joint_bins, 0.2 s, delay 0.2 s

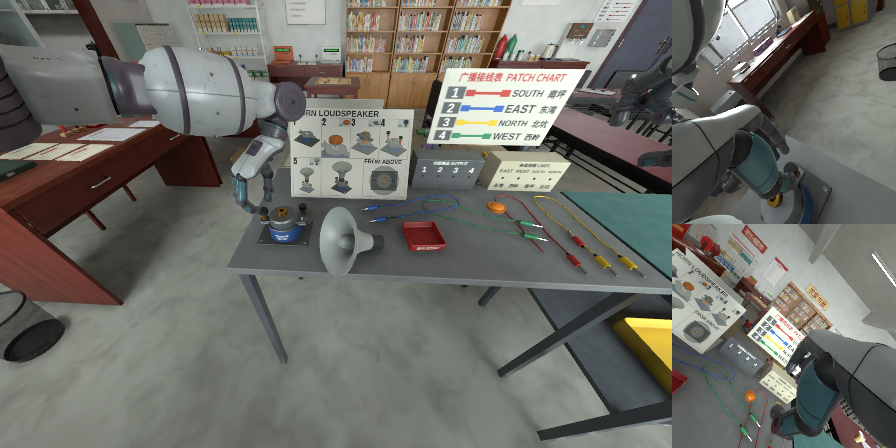R joints 83 75 -16 130 59 -80 33, 661 -396 1144, 40 -13 -91, 91 12 39, 40, tips 22 17 145, 22 99 147, 9 54 93. L joints 142 39 -114 86 116 -114 -162, 716 287 919, -1 0 -100, 90 -44 -1, 32, tips 22 -32 153, 30 -85 154, 6 -84 155. Torso joints 316. Base. Camera 251 12 1274, 74 11 -66, 14 -99 0

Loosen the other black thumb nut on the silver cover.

128 128 128 128 128 128 128 85 128 128 128 128 128 128 128 128 128 126 128 128 128 127 129 128 34 129 117 126 128 135 127 128 132 127 128 128 128 128
